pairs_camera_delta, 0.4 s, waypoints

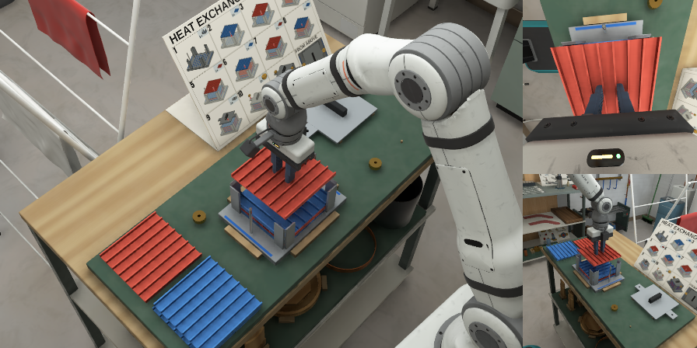R 45 -5 1310, 0 60 80, -72 -56 42, 23. Base. Camera 2047, -1 -60 -80

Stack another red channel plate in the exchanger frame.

position x=+0 y=+24 z=+30 grip=-10 | base forward=+0 left=+0 turn_left=+0.0
